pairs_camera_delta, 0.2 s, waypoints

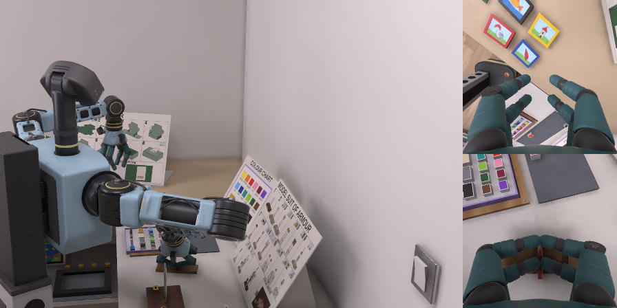R -162 329 1935, 2 62 79, 100 4 -6, 0, tips 19 -6 109, 19 7 109, -19 7 108, -19 -7 109. L -426 37 2333, -2 95 31, 63 -23 75, 27, tips 19 22 131, 19 -22 131, -19 -21 131, -19 21 131. Base. Camera 931, 2 -95 -31

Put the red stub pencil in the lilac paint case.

R: position x=+0 y=-7 z=-2 thumb thumb_x=+0 thumb_y=+2 thumb_z=-1 index index_x=+0 index_y=-2 index_z=-2 middle middle_x=+0 middle_y=-1 middle_z=-2 ring ring_x=+0 ring_y=+2 ring_z=-2 | L: position x=+0 y=+0 z=+0 grip=+1 thumb thumb_x=+0 thumb_y=+0 thumb_z=+0 index index_x=+0 index_y=+1 index_z=+0 middle middle_x=+0 middle_y=+0 middle_z=-1 ring ring_x=+0 ring_y=+0 ring_z=+0 | base forward=+0 left=+0 turn_left=+0.0
